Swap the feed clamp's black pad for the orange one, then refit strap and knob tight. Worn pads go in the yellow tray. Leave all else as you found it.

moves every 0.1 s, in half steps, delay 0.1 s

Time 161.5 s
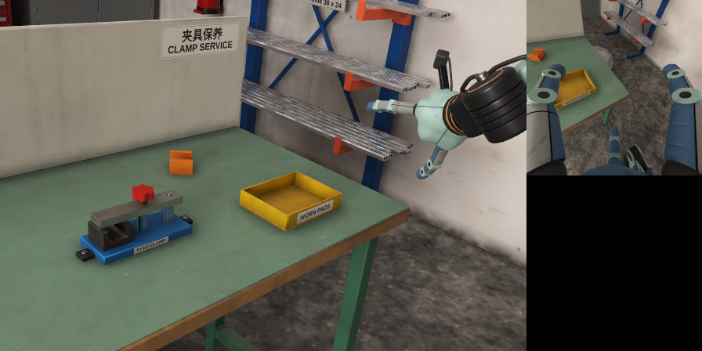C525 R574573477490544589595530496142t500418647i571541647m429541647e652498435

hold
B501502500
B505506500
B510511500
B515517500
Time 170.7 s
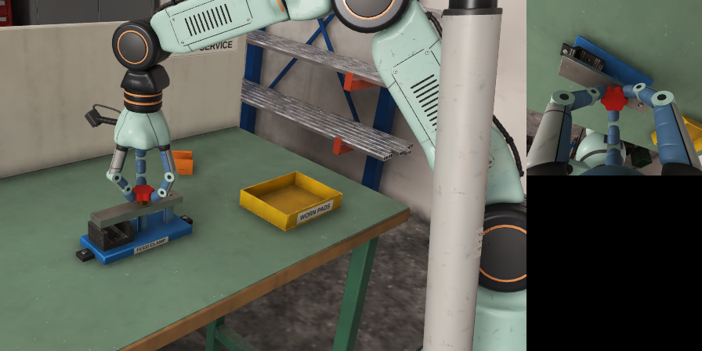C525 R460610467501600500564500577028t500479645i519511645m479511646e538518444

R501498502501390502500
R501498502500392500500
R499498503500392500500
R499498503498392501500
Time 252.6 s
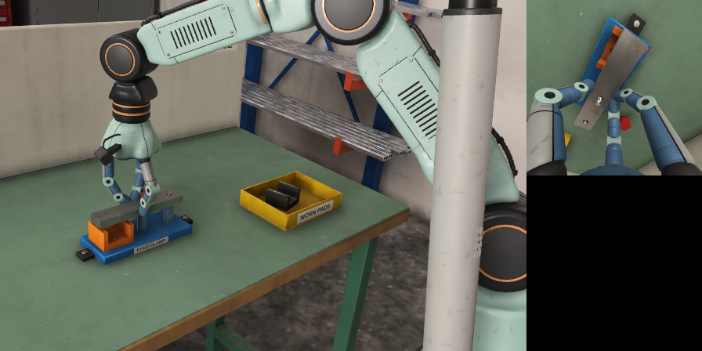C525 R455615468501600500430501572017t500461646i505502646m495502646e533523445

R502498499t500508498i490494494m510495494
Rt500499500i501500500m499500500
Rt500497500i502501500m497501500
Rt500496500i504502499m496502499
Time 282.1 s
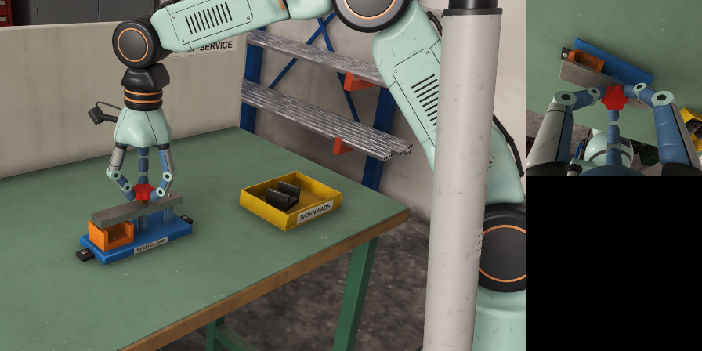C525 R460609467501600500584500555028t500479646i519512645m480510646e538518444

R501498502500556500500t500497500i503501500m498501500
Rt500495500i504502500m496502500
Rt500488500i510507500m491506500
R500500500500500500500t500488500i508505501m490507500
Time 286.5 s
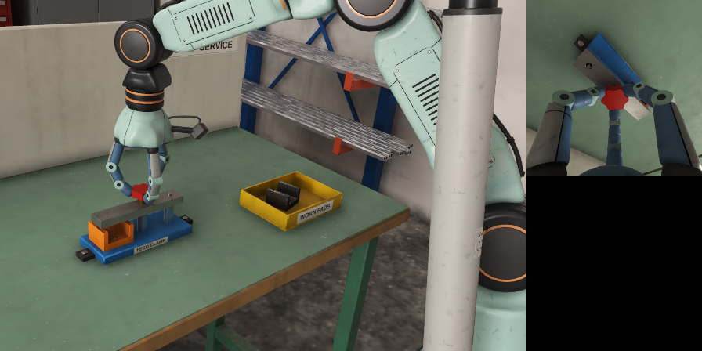C525 R460609467500600500436500423028t500479645i520510646m481511645e539517444

R498498501500610500500
R497498499500608500500
R497496499500610500500
R497498499500610500500i466484477m530481478
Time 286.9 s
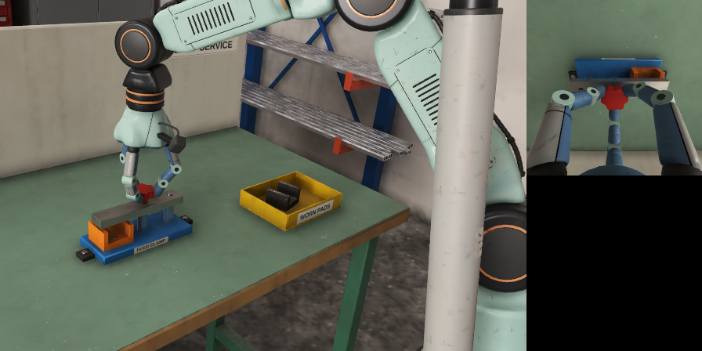C525 R460609467500600500401500486028t500478645i520510646m481511645e539517444

R498498501500608500500
R498498501500608500500
R498498501500610500500
R498498501500610500500
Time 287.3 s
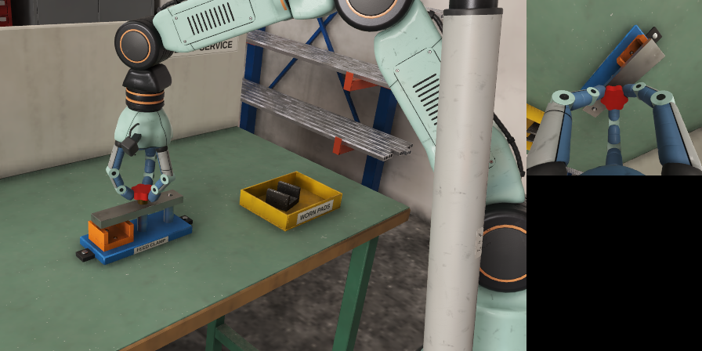C525 R460609467500600500430500571028t500478645i520510646m481510645e539517444

R498498501500610500500
R498498501500608500500
R498498501500610500500
R498498501502610499500
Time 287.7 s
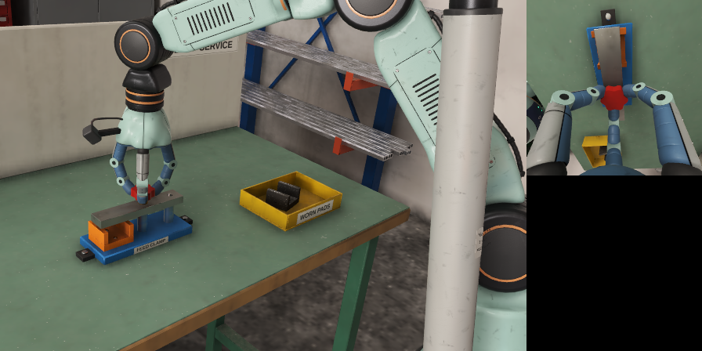C525 R460609467500600500495500600028t500478645i519511646m480510646e539517444

R498498501502610499500
R498498501500610500500
R498498501500608500500t500519491i475487485m525486485
R498498501500604500500t500507497i491495496m509495496
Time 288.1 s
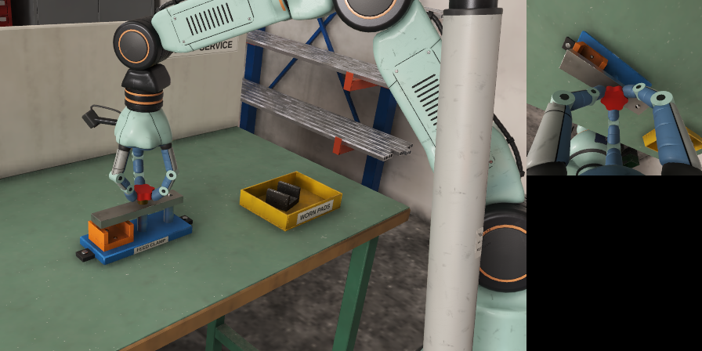C525 R460610467500600500571500571028t500478645i519511646m480510646e539518444

R498498501500594500500t500499500i501500500m499500500
R500498500500558500500t500496500i503501500m498501500
Rt500495500i504502500m497502500
R500498500500502500500t500488501i510506500m491505500
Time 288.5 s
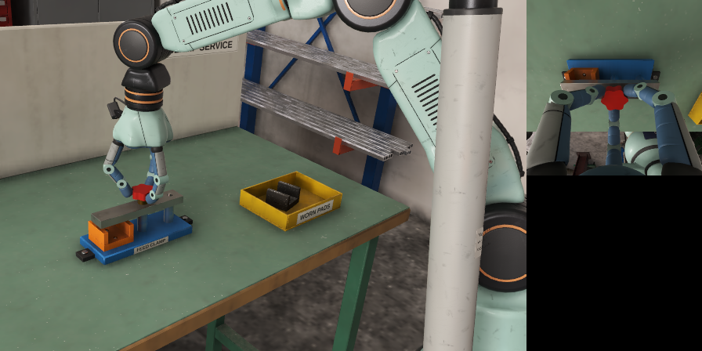C525 R460609467500600500597500523033t500476645i521512646m478512646e539518444

Rt500490501m490506500
Rt500493501i507504500m493504500
Rm498502500
R500502500500494500500
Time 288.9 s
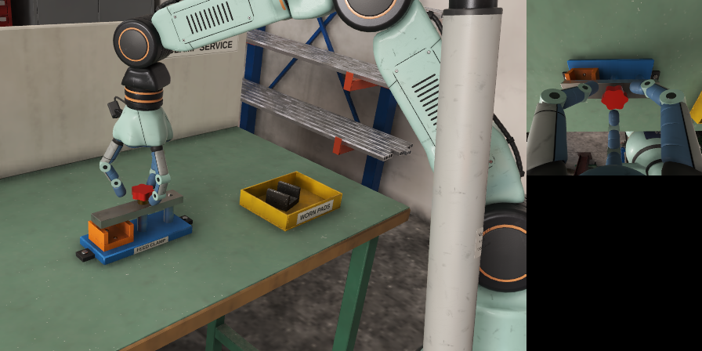C525 R460609467500600500597500523054t500465646i530517646m469517646e539518444

R500502500500460500500
R500500500500422500500
R500500500500402500500
R500500500500394500500
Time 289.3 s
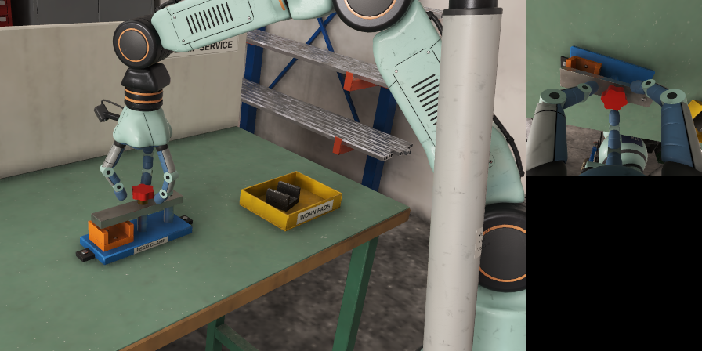C525 R460609467500600500574500567054t500465646i531518646m470518646e539518444

R500500500500392500500
R500500500498392501500
R500500500498392501500
R501500502500392500500
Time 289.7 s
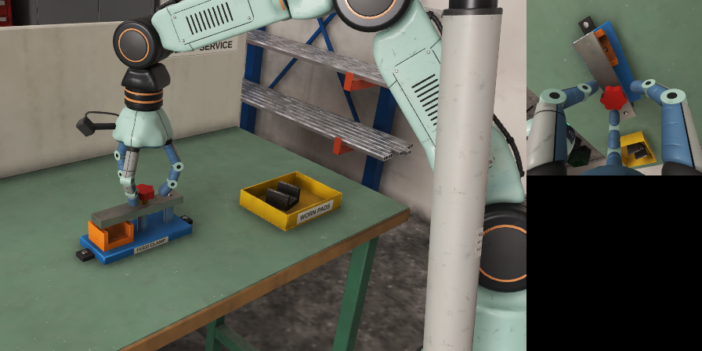C525 R460609467500600500500500600054t500465646i531518646m470518646e539518444

R500500500500392500500
R500500500500392500500
R500500500500392500500
R500500500500392500500
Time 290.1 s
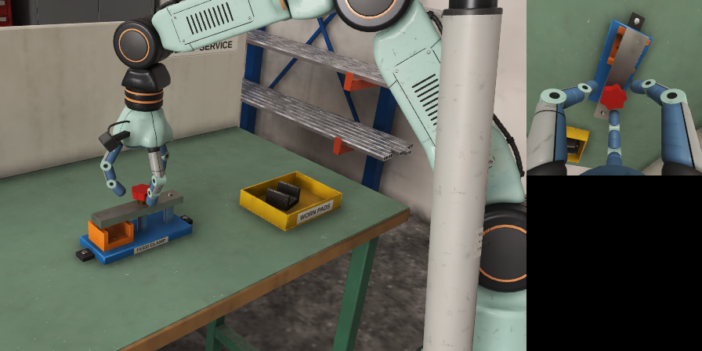C525 R460609467500600500427500568054t500465646i531518646m470518646e539518444

R500500500500390500500
R500500500500392500500
R500500500500390500500
R500500500500392500500
